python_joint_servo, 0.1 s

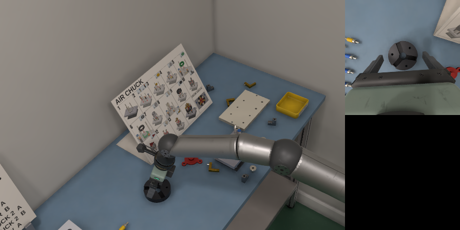R joints -38 60 -3 48 5 52 -7, 655 477 62, 25 23 -94, 67 -74 0, 110. Torso joints 494. Base. Camera -197 790 1256, 65 -31 -70, -51 -85 -9
arm.servo_j([-0.670, 1.054, -0.050, 0.838, 0.091, 0.906, -0.129])
arm.gripper.move(0.110)
torso.move(0.494)
base.move(0.000, 0.000, 0.000)

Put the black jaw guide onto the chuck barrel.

arm.servo_j([-0.667, 1.059, -0.045, 0.835, 0.093, 0.904, -0.133])
